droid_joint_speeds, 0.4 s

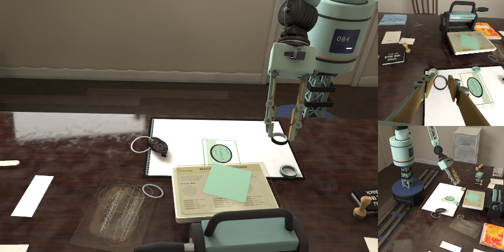R joints 35 56 96 -59 -15 -139, 909 -519 101, 59 -14 -79, -23 -97 0, 47. Torso joints 162. Base. Camera 1682 -832 644, -82 5 -57, 3 100 4

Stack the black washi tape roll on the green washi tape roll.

[-0.13, 0.14, -0.25, -0.14, 0.12, 0.28, 0.74, 0.000, 0.000, 0.000, 0.000]
